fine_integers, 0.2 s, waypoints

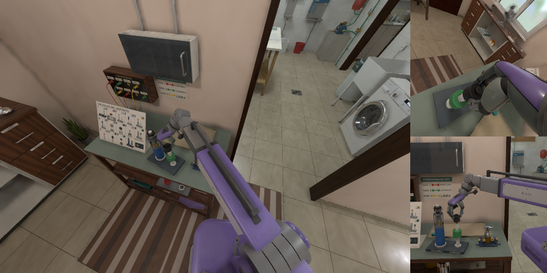R 503 430 219, 0 0 -100, -22 98 0, 33, tips 15 20 122, 24 68 123, 7 67 123, -8 29 64, -17 31 56. Base. Head 4 49. Camera 34 178 863, 65 4 -76, 7 -100 0
50298,42963,21884,-3412,31206,39,3289,1522,1952,12236,2378,6789,12307,659,6693,12325,-783,2895,6403,-1711,3120,5617,0,0,0,679,8558

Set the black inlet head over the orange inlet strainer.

50359,42963,21219,-3260,31246,57,1880,1609,3596,11817,2267,6040,12131,624,5739,12011,-802,2920,6301,-1664,3126,5680,-5,-18,0,671,8560
